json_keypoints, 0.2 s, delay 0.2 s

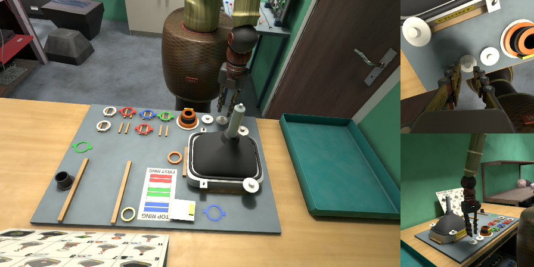R 411 164 854, -1 0 -100, -16 -99 0, 26. Base. Camera 1040 96 1400, -66 -1 -75, -13 99 10
{"arm": {"points": [411.9, 164.3, 974.4, 414.8, 186.8, 854.4, 407.3, 141.8, 854.4]}, "base": [0.0, 0.0, 0.000]}

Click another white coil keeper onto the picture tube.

{"arm": {"points": [409.6, 162.7, 963.4, 412.4, 185.0, 843.3, 405.0, 140.0, 843.4]}, "base": [-0.1, 0.0, 0.000]}
